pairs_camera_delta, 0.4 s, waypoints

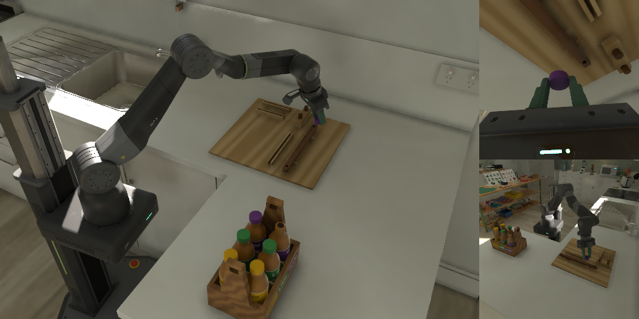R 278 -146 1541, 32 61 72, -40 -60 69, 32. Camera 1924, 0 -76 -65

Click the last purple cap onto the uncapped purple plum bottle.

position x=-41 y=+52 z=-128 rotation rx=-0.1 ry=-5.1 rz=-4.1 grip=-10
